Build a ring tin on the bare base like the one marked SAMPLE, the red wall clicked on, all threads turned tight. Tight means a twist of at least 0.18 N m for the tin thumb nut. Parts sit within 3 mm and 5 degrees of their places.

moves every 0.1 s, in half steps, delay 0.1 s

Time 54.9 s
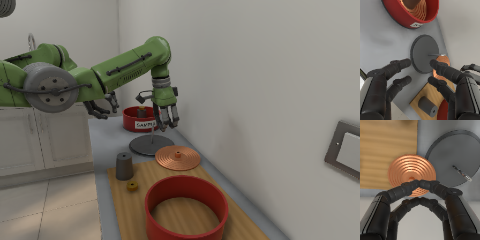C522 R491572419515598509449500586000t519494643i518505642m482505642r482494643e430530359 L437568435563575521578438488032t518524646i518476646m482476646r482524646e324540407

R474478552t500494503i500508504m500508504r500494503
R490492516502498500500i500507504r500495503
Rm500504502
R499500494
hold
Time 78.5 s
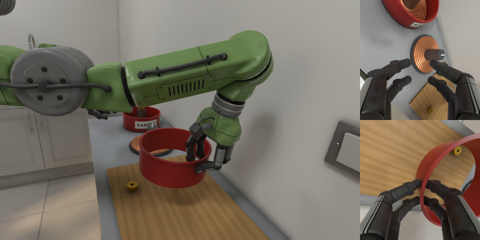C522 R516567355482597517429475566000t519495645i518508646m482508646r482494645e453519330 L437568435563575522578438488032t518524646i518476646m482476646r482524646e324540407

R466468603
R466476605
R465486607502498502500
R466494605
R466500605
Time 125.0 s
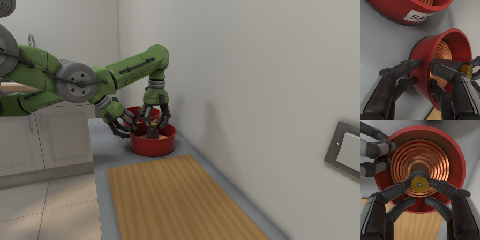C522 R480580435500600500584500555027t518478647i518522647m482517645r482483645e433529374 L455592441558578522581443488004t518514646i518494645m482488645r482506646e346561411

R507498504500436500500t500498500i500502500m500503500r500497500
R506498508500410500500t500497500i500503500m500504500r500497500
R506498510500394500500t500495500i500505500m500506501r500494501
R503498513500388500500t500497500i500503500r500494501
R499498514502386500500m500505501r500495501
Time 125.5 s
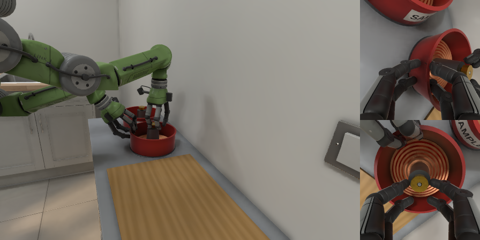C522 R482580437500600500525501597036t518474647i518526647m482522645r482478646e435525376 L455592441558578522581443488004t518514646i518494645m482488645r482506646e346561411

R497498514502386500500m500503501r500497501
R493498513500384500500
R489498512500384498500i500500499r500499500
R485496511502386498500m500501500r500499500
R484498507500386500500
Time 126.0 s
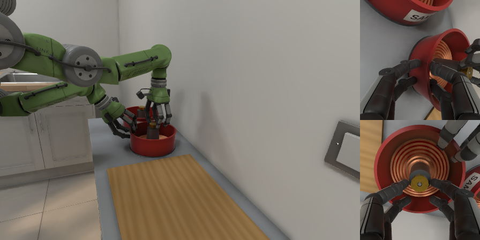C522 R481580442500600500427500569037t518473647i518526647m482526647r482474647e435520379 L455592441558578522581443488004t518514646i518494645m482488645r482506646e346561411

R483498502500386500500
R482498500500386500500
R480500498500386500500
R481498494500386500500
R482498490500388500500
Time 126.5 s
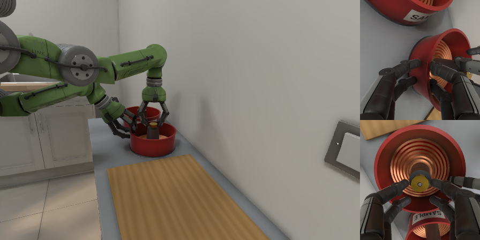C522 R477580443500600500404500470037t518473647i518527646m482526646r482474646e433520380 L455592441558578522581443488004t518514646i518494645m482488645r482506646e346561411

R486498489500404500500
R490498490500426500500
R494498490500450500500
R495498493500470500500
R497498495500486500500
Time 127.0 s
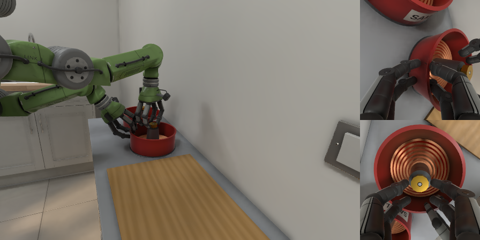C522 R474580441500600500446500416037t518473647i518527646m482526646r482474646e430522377 L455592441558578522581443488004t518514646i518494645m482488645r482506646e346561411

hold
hold
Rt500504499i500498500m500498500r500503500
Rt500510499i500492500m500492500r500508500
R499498496502502500500t500512499i500489500m500488500r500511500
Rt500502499i500497499m500496499r500504499
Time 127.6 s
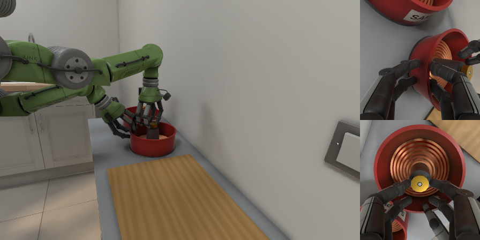C522 R474580441500600500449500414029t518478647i518523646m482523647r482478647e430522377 L455592441558578522581443488004t518514646i518494645m482488645r482506646e346561411

Rt500509496i500487495m500488495r500512495
R499500496500502500500t500518492i500474488m500479489r500522489
R500498498500508500500t500524489i500468484m500472485r500528485
R500496500500514500500m500480489r500520489
R502496500500530498500t500526489i500466484m500482491r500518491
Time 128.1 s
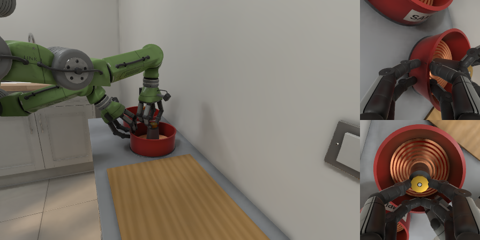C522 R474580441500600500446500416024t518480646i518520645m482506640r482495640e430522377 L455592441558578522581443488004t518514646i518494645m482488645r482506646e346561411

R503496503500550498500
R507496504500572500500
R509498504500590500500
R512498503500598500500
R512496501500598500500
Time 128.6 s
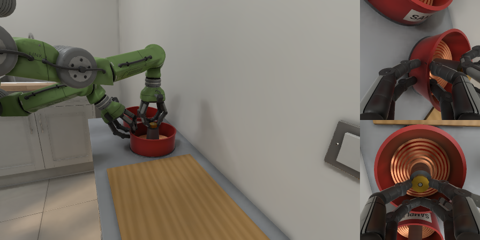C522 R477580442500600500407500462024t518481646i518521646m482506641r482495641e432521379 L455592441558578522581443488004t518514646i518494645m482487645r482506646e346561411

R511496498500590500500
R509498498500580498500
R507498495500568498500
R505498495500560500500
R505498495500554500500
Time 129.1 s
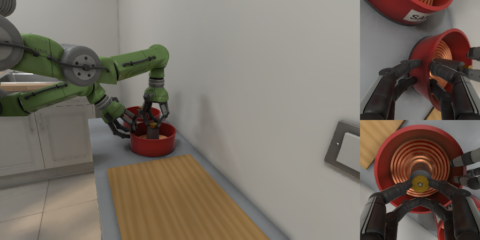C522 R480580442500600500406500535024t518481646i518521646m482506641r482495641e434520380 L455592441558578522581443488004t518514646i518494645m482488645r482506646e346561411

R506498493500550500500
R504496493500546500500
R504498493500546500500
R504498493500548498500
R502498492500548498500
